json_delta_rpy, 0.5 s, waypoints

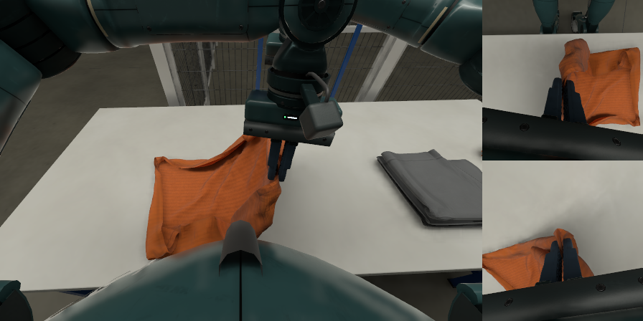R 577 -115 1104, 18 -3 -98, -20 -98 -1, 5. L 297 -60 1104, -17 4 -98, 20 98 1, 5. Base. Head 0 48. Camera 108 -1 1342, 67 0 -74, 0 -100 0

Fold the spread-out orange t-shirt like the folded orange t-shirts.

{"right": {"position": {"x": 0.0, "y": 0.8, "z": 0.2}, "rotation": {"roll": -0.1, "pitch": 0.0, "yaw": 0.1}, "grip": 0.01}, "left": {"position": {"x": 0.0, "y": 0.7, "z": 0.1}, "grip": 0.06}, "base": {"forward": 0.0, "left": -43.4, "turn_left": 0.0}}
